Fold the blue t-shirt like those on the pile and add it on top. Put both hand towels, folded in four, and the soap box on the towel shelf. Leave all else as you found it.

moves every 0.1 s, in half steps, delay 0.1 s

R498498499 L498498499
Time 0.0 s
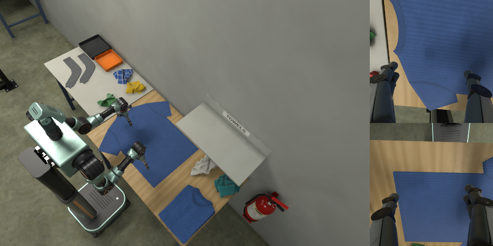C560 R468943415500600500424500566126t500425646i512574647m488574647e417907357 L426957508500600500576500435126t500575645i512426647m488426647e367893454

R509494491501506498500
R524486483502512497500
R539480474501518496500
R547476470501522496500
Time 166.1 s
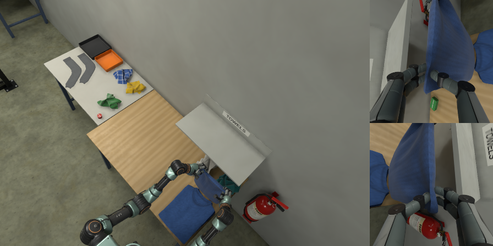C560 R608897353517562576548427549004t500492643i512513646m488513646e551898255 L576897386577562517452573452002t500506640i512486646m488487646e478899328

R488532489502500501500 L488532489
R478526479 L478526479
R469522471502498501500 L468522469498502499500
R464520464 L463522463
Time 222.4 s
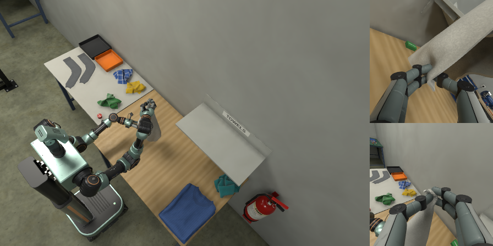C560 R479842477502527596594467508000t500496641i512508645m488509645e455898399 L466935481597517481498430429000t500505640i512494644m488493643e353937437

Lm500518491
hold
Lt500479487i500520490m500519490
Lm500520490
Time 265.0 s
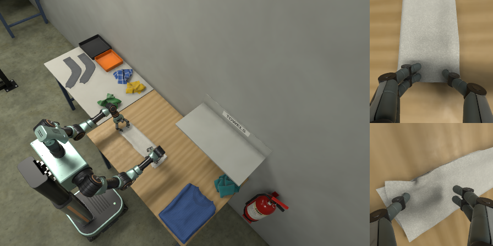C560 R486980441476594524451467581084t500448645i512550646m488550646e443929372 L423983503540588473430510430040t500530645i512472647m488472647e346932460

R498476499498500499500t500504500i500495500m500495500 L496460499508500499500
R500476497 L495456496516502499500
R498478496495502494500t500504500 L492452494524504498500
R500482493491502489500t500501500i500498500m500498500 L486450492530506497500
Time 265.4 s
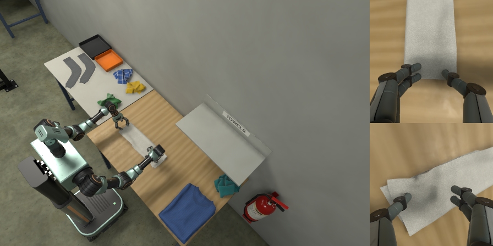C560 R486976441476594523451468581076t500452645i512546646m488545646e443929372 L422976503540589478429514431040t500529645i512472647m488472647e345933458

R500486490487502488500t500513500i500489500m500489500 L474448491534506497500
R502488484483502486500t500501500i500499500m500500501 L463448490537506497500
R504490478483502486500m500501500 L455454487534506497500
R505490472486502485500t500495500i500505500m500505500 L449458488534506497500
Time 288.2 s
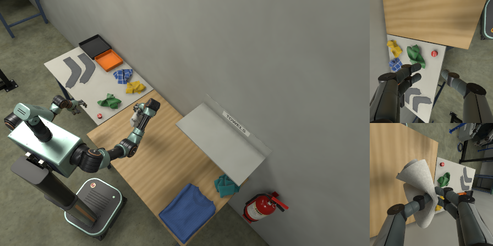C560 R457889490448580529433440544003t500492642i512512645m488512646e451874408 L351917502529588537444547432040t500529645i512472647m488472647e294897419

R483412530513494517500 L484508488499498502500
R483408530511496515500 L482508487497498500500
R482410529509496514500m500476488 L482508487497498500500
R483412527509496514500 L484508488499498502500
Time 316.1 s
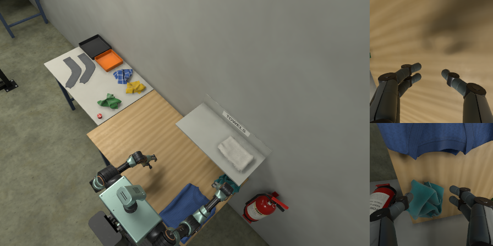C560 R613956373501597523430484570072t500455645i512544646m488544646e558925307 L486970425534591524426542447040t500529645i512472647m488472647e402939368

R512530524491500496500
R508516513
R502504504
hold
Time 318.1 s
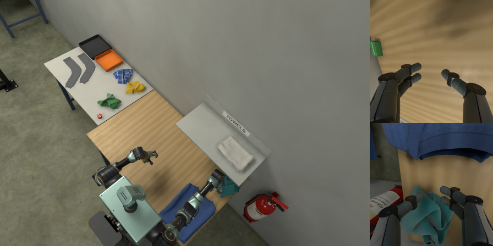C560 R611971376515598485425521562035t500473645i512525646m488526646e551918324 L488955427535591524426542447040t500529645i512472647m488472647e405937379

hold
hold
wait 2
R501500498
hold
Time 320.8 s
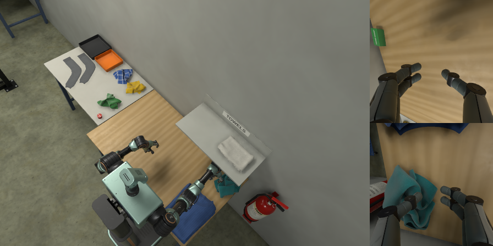C560 R611971397515598485425521562036t500473645i512526646m488526646e551918345 L488955448535591524426542448040t500529645i512472647m488472647e405937400

R500526500503504502500
R500532497503504502500
R500532497505502504500
R501532498505502504500
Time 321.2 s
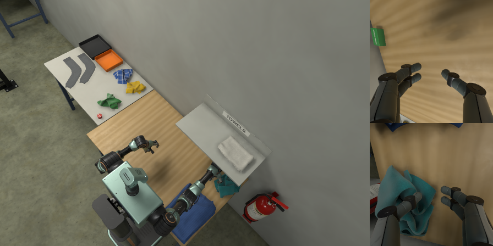C560 R612976397513598487426518564037t500472645i512526646m488527646e552917344 L488955448535591524426542448040t500529645i512472647m488472647e405937400

R501530498503504502500
R498516499
R498504499503500500500
hold
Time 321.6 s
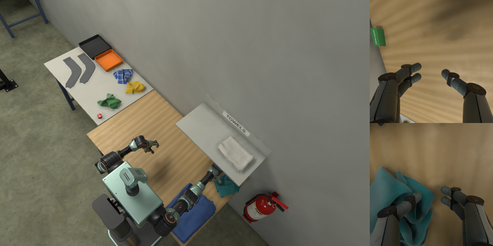C560 R612982397511599488427516566037t500472645i512527646m488527646e553917344 L488955448535591524426542448040t500529645i512472647m488472647e405937400

hold
hold
R500502497
R500504497
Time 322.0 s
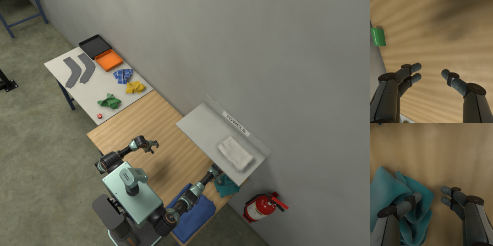C560 R612982397511599489426516566037t500472645i512527646m488527646e553917344 L488955448535591524426542448040t500529645i512472647m488472647e405937400

R500504497
R500504497
R498504496
R497502498
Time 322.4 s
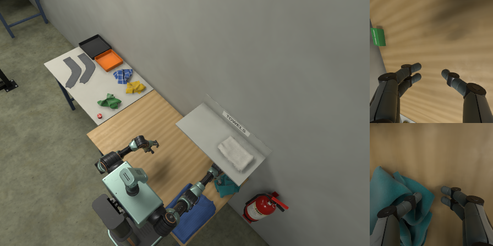C560 R612983397511599489426516566037t500472645i512527646m488527646e553917344 L488955448535591524426542448040t500529645i512472647m488472647e405937400

R498504499
R498504499
R500502497
hold
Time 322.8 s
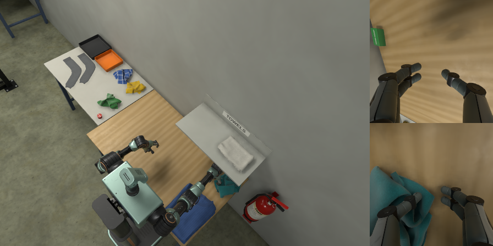C560 R612984397511599489426516566037t500472645i512526646m488527646e553917344 L488955448535591524426542448040t500529645i512472647m488472647e405937400

hold
R501500496504500505500i500501500
R502500497509500509500
R504502498510500510500m500501501
R504502498509502509500
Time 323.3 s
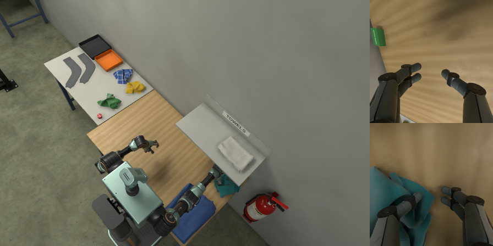C560 R612984397506600494426509566037t500472645i512527646m488526646e555917342 L488955448535591524426542448040t500529645i512472647m488472647e405937400

R501500498505502506500
R501500498503500502500
hold
hold
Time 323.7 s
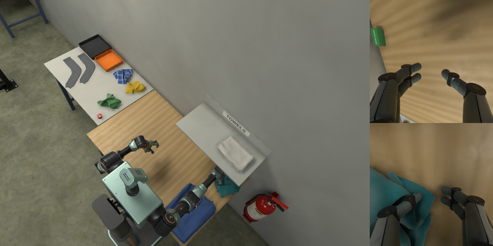C560 R613985397503600496426505567037t500472645i512527646m488526647e556916342 L488955448535591524426542448040t500529645i512472647m488472647e405937400

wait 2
R500502497t500501500i500498500m500499500
Rt500505499i500496499m500495499
R502504494t500513496i500490498m500489497
R503502492t500523491i500483495m500481494
R502500494t500524490i500481494m500480493
R502498497t500520491i500483494m500483494
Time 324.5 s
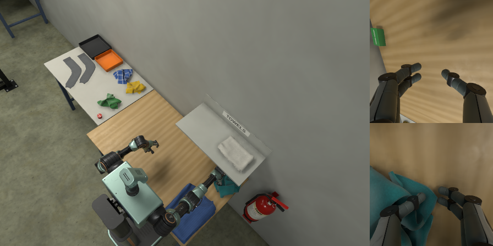C560 R613985397503600496426505567016t500484642i512518644m488517644e557917341 L488955448535591524426542448040t500529645i512472647m488472647e405937400

R502500494t500510498i500490498m500490498
R502500494t500505499i500495499m500493499
R502502494t500506499i500494499m500492498
R504504495t500504500i500495499m500493499
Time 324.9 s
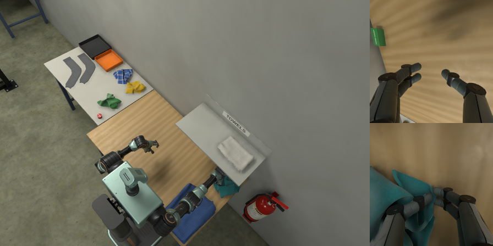C560 R614986396504600496426505567000t500493640i512511643m488511644e557917341 L488955448535591524426542448040t500529645i512472647m488472647e405937400

R505506494t500505499i500494498m500492498
R503504492t500508497i500491497m500490497
R504504491t500511495i500489496m500487495
R504504491t500515492i500485494m500484493
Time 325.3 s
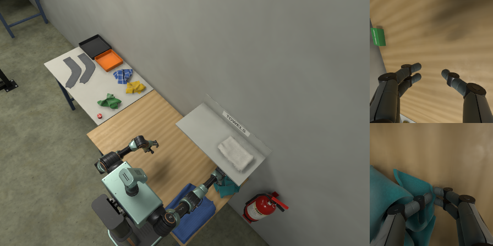C560 R614985396504600497426505567000t500493641i512511644m488511644e558916341 L488955448535591524426542448040t500529645i512472647m488472647e405937400

R504504491t500519490i500482492m500481492
R504504491t500521487i500481490m500478490
R504504491t500522487i500480490
Rm500477489
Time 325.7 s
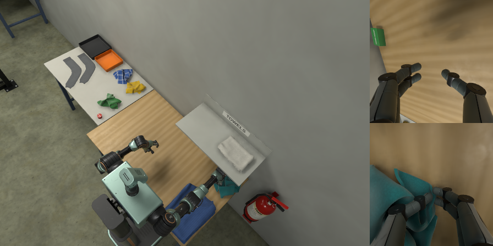C560 R615985396504600497426505567000t500494641i512510644m488511645e558916340 L488955448535591524426542448040t500529645i512472647m488472647e405937400

hold
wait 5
R500492497
R499484494
R498476499
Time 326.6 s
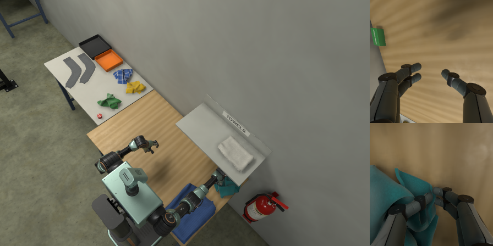C560 R615985395504600496426505567000t500494641i512510644m488511645e558916340 L488955448535591524426542448040t500529645i512472647m488472647e405937400

R494472501498500499500i500479490
R490468507499500494500
R486470509498500489500t500522486
R483472513499500487500m500476489
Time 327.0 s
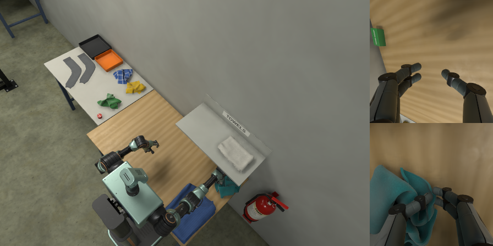C560 R615980396505600496426506567000t500494641i512509645m488511645e557918340 L488955448535591524426542448040t500529645i512472647m488472647e405937400

R481474516499498487500i500480489
R482482514500498490500
R483486513499500492500t500523486i500480489
R491492506m500477488
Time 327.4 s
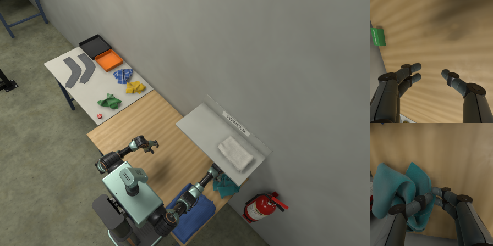C560 R611975399514599496426513566000t500494641i512508645m488510645e550921342 L488955448535591524426542448040t500529645i512472647m488472647e405937400

hold
R500496497
Rm500476488
hold
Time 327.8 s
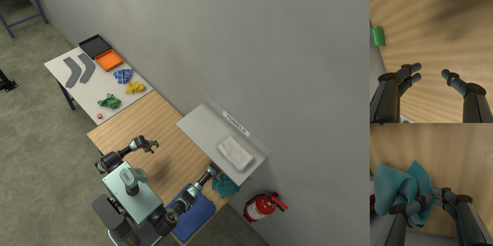C560 R610974400516599495427515566000t500495641i512508645m488510645e549921343 L488955448535591524426542448040t500529645i512472647m488472647e405937400

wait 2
B500501500
B500507500
B500517500
B500528500
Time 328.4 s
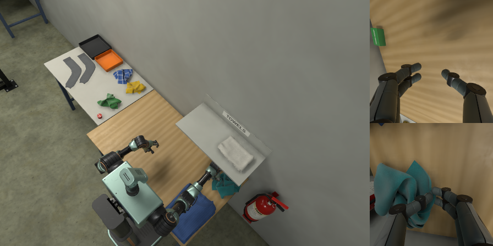C560 R610974400515599495427515566000t500495641i512508645m488510645e548921343 L488955448534591524426542448040t500529645i512472647m488472647e404937401

B500539500
B501549500
B501557500
R496498502 B500562500
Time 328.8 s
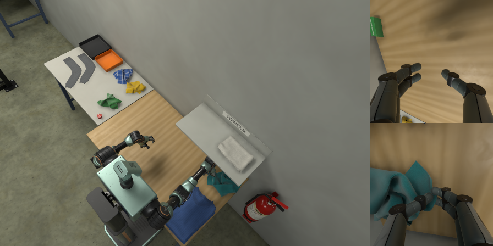C560 R599974411515599495427514566000t500495641i512508645m488510645e537921354 L477955459534591525426542448040t500529645i512472647m488472647e393937412

B500566499
B501569499
B501568500
B500566500
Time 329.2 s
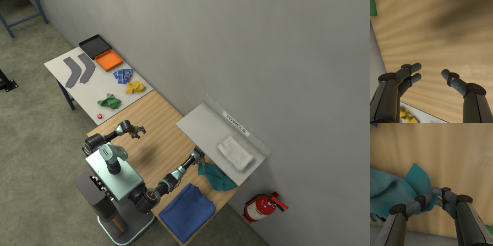C560 R580974431516599495427515567000t500495641i512508645m488510645e518921373 L458955479535591524426542448040t500529645i512472647m488472647e374937432

B500561500
B500554500
B500548500
B500539500
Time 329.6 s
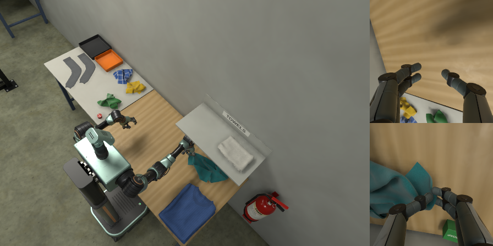C560 R561974450516599495427515566000t500495641i512508645m488510645e500921392 L438955498535591524426542448040t500529645i512472647m488472647e356937450

B501529500
B501517500
B499508500
B492506500
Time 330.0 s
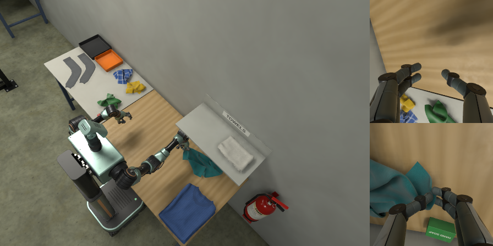C560 R551974459516599495427515566000t500495641i512508645m488510646e491921401 L429955508535591524426542448040t500529645i512472647m488472647e347938459

B480512500
B468521500
B458528500
B453533500
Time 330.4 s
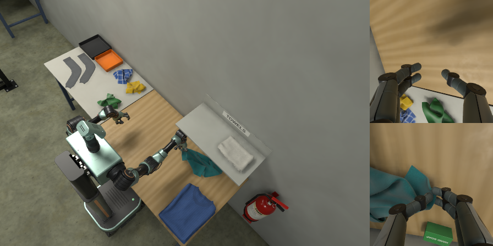C560 R545975457515599495427514567000t500495641i512508645m488510646e482921399 L423955505534591524426542448040t500529645i512472647m488472647e338937458

B450535500
B450535500
B455530500
B462525500
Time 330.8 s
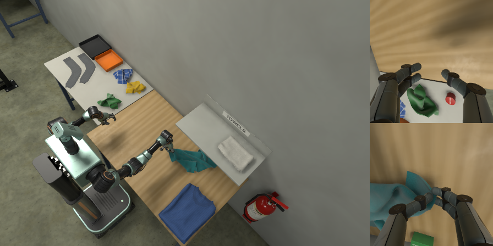C560 R518974453516599495427515566000t500495641i512508645m488510646e457921395 L396955501535591524426542448040t500529645i512472647m488472647e313937453

B472519500
B484512500
hold
hold
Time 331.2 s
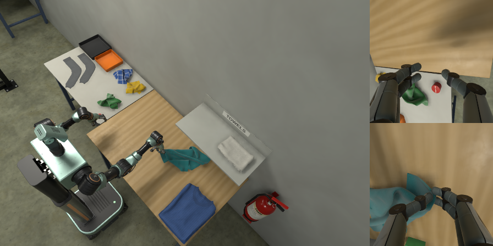C560 R502973450516599495427515567000t500495641i512508645m488510646e442921392 L380955498535590524426543448040t500529645i512472647m488472647e298938450

hold
hold
hold
hold
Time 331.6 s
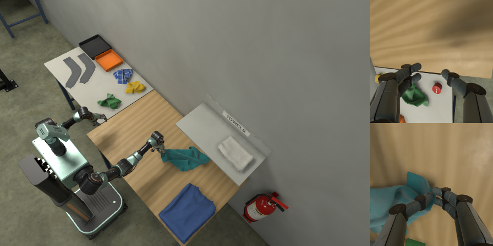C560 R504975450515599495427515567000t500495641i512508645m488510646e442921392 L382955498534591524426542448040t500529645i512472647m488472647e298937450

hold
hold
hold
hold
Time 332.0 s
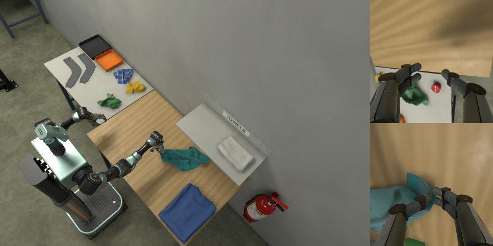C560 R503974450516599495427515566000t500495641i512508645m488510646e442921392 L381955498535591524426542448040t500529645i512472647m488472647e298937450

hold
R492486501506504502500 L504494495498500496500t500503500i500497500m500498500
R486474505511506505500 L509490494496500492500t500511500i500489500m500489500
R484468506514508508500 L513488492494500488500t500519500i500481500m500481500
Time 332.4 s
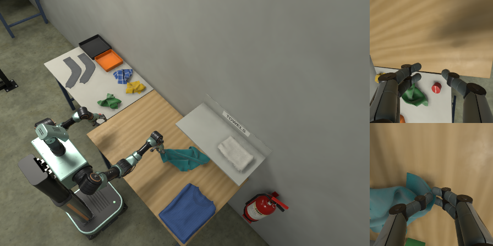C560 R503973450515599497427513568000t500495641i512508645m488510646e441921392 L382955498535590524426543447040t500529645i512472647m488472647e298937451

R484466506516510509500 L513488492493500485500t500517500i500483500m500482500
R483464507516510509500 L513488492495500486500
R481460509517510510500 L516486492495498486500
R480458508520512510500 L519486491492498484500
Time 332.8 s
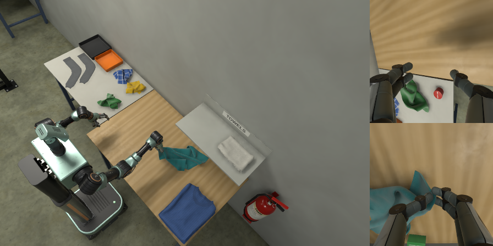C560 R499966452509599506432502573000t500495641i512508645m488510646e441923390 L385953497544588520431547446077t500548646i512454647m488454647e294935454

R479454509520514510500 L520484490491500481500
R476452510522514511500m500476487 L520484490491500481500
R476448512523514512500 L520484490491500481500
R476446512525516513500 L523484489491498479500
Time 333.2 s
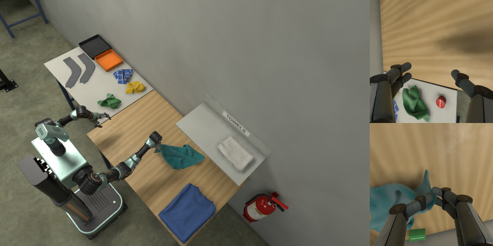C560 R494957455503598521439486578000t500495641i512508644m488510646e441925388 L389950495554583516437552442079t500549645i512453647m488452647e290932457

R476442512527516514500 L524482488491498479500
R473442510524516515500 L524480488489500477500
R473438513522516514500 L527480487490500476500
R472438515521516512500 L525482489490500476500
